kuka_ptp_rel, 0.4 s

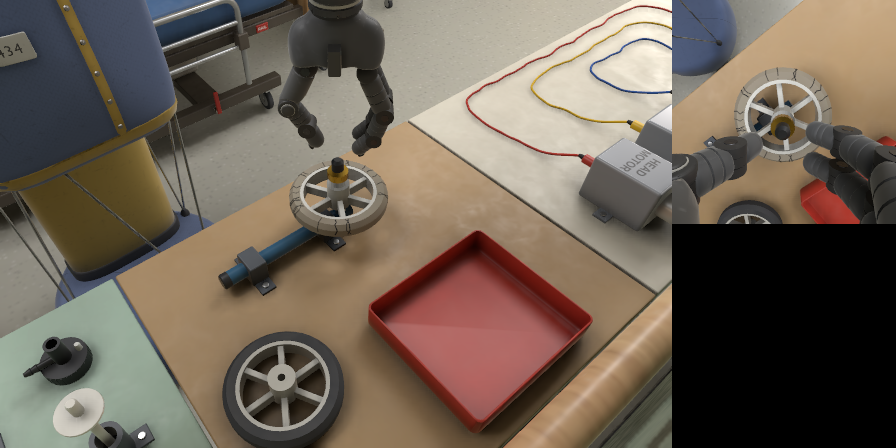R joints 126 0 -103 100 -70 33 145, 607 226 942, -1 0 -100, 68 74 0, 37, tips 0 -31 177, 15 29 178, -15 29 178. Torso joints 456. Camera 1031 -122 1384, -52 41 -75, 64 76 -2

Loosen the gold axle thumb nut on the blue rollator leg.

PTP_REL {A1 -2.15, A2 0.26, A3 -0.11, A4 1.07, A5 0.16, A6 -2.40, A7 4.23}
GRIP(37.7)
